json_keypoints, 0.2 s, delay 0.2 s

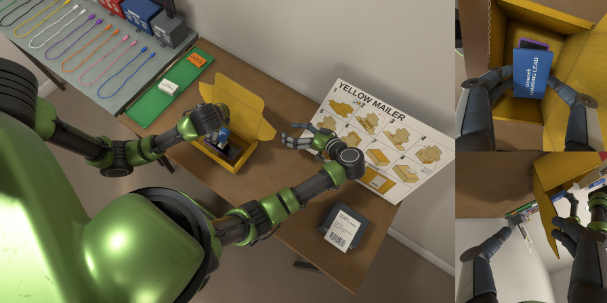R 584 -220 944, -13 93 -35, -94 0 34, 65, tips 0 -42 145, 12 41 147, -12 41 146. L 447 1 899, 1 8 -100, 99 16 2, 50, tips 0 33 145, 12 -34 147, -12 -34 146. Base. Camera 135 -301 1757, 29 24 -93, 61 -79 -2
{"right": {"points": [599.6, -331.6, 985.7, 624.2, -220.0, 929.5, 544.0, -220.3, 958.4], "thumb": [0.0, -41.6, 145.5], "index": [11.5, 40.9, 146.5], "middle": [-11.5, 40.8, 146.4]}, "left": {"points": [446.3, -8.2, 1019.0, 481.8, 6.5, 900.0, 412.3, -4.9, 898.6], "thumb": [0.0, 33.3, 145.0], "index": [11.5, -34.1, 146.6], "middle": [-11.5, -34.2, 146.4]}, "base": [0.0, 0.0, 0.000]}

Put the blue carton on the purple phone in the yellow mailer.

{"right": {"points": [599.6, -331.6, 985.5, 624.4, -220.0, 929.4, 543.7, -220.3, 958.5], "index": [11.5, 40.7, 146.7], "middle": [-11.5, 41.5, 146.5]}, "left": {"points": [444.6, -65.6, 970.9, 472.3, -65.4, 850.9, 416.9, -65.3, 850.9], "thumb": [0.0, 20.8, 142.2], "index": [11.5, -22.6, 144.8], "middle": [-11.5, -22.7, 144.6]}}
